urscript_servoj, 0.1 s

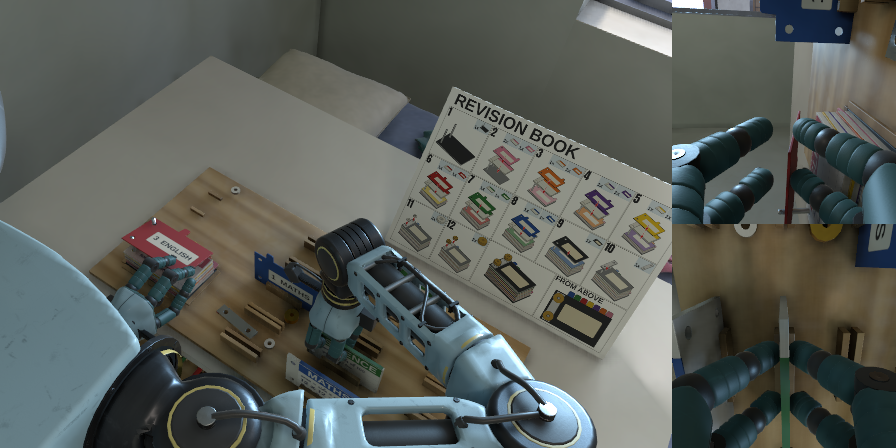R joints 89 65 -105 127 80 -78 68, 370 -224 78, 0 -1 -100, 100 -8 0, 3, tips 19 -9 131, 19 10 132, -19 10 131, -19 -8 132. L joints 22 31 -100 121 -68 -94 95, 346 39 84, 99 -7 -9, -9 -2 -100, 11, tips 18 13 131, 19 -15 131, -19 -15 130, -19 12 130. Torso joints 671. Base. Camera -67 -373 897, 60 24 -77, 47 -88 9
servoj([1.5509, 1.1409, -1.8298, 2.2193, 1.3923, -1.3615, 1.1782]) # right
rq_move(249) # right
set_thumb([0.019, -0.009, 0.131]) # right
set_index([0.019, 0.010, 0.132]) # right
set_middle([-0.019, 0.010, 0.131]) # right
set_ring([-0.019, -0.008, 0.132]) # right
servoj([0.3806, 0.5467, -1.7373, 2.1159, -1.1848, -1.6332, 1.6507]) # left
rq_move(229) # left
set_thumb([0.018, 0.013, 0.131]) # left
set_index([0.019, -0.015, 0.131]) # left
set_middle([-0.019, -0.015, 0.130]) # left
set_ring([-0.019, 0.012, 0.130]) # left
set_torso([0.671])
set_base([0.000, 0.000, 0.0000])

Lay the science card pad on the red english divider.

servoj([1.5600, 1.1444, -1.8221, 2.2255, 1.4041, -1.3726, 1.1776]) # right
rq_move(255) # right
set_thumb([0.019, -0.004, 0.129]) # right
set_index([0.019, 0.000, 0.127]) # right
set_middle([-0.019, 0.003, 0.128]) # right
set_ring([-0.019, 0.002, 0.127]) # right
servoj([0.3677, 0.4409, -1.7618, 2.0581, -1.2049, -1.6702, 1.6135]) # left
rq_move(215) # left
set_thumb([0.018, 0.017, 0.131]) # left
set_index([0.019, -0.017, 0.131]) # left
set_middle([-0.019, -0.017, 0.131]) # left
set_ring([-0.019, 0.016, 0.131]) # left
set_torso([0.672])
set_base([0.000, 0.000, -0.0001])
